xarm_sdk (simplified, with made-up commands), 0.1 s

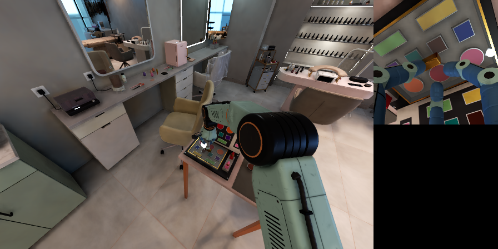R 532 261 82, 2 -4 -100, 98 22 2, 27, tips 0 -23 146, 16 10 145, -18 12 146. Base. Camera 51 236 689, 69 22 -69, 31 -95 0
arm.set_servo_cartesian([532.0, 261.1, 81.9, 179.1, 2.5, 102.5])
arm.set_gripper_position(163)
arm.move_thumb(0.0, -23.4, 145.9)
arm.move_index(16.4, 10.2, 144.5)
arm.move_middle(-18.2, 12.4, 146.1)
base.move(0.0, 0.0, 0.0)

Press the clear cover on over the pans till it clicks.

arm.set_servo_cartesian([520.5, 252.5, 127.0, 172.8, -0.2, 102.4])
arm.set_gripper_position(402)
arm.move_thumb(0.0, -41.8, 146.7)
arm.move_index(35.7, 21.0, 146.3)
arm.move_middle(-36.2, 21.5, 146.1)
